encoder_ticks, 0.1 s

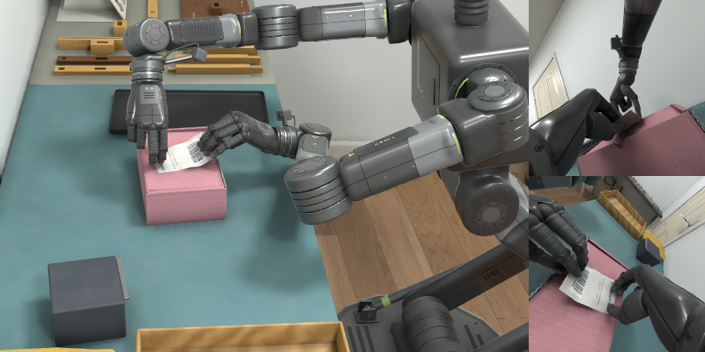R joints 91 4 -66 38 99 -80 -64, 633 12 871, 3 -1 -100, -6 100 -1, 22, tips 15 28 124, 24 65 125, 7 65 125, -10 40 66, -22 39 60. L joints 79 10 -108 106 -32 -115 106, 537 0 879, 90 12 -43, -41 -15 -90, 0, tips 15 -43 124, 17 -53 126, 3 -52 124, -12 -49 120, -27 -50 109. Torso joints 194. Base. Camera 611 1386 1722, -12 -83 -55, -99 10 5
3086,2096,1294,2484,3170,1140,1320,22,15,28,124,24,65,125,7,65,125,-10,40,66,-22,39,60,2945,2165,817,3251,1686,742,3248,0,15,-43,124,17,-53,126,3,-52,124,-12,-49,120,-27,-50,109,194,0,0,2048

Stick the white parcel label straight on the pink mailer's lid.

3076,2098,1295,2486,3166,1147,1314,22,15,28,124,24,65,125,7,65,126,-10,40,67,-21,39,60,2946,2167,818,3252,1688,745,3249,0,19,-62,115,20,-35,119,4,-47,122,-12,-48,120,-27,-50,109,194,0,0,2048
